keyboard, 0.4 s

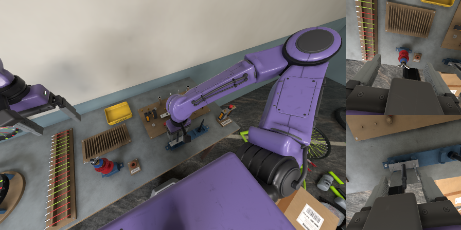R 23 510 248, 0 100 0, 88 0 47, 69. L -357 307 186, 0 100 0, 89 0 45, 94. Base. Head -27 55. Camera 620, 0 82 58, 100 0 0

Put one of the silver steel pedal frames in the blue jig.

R> z13
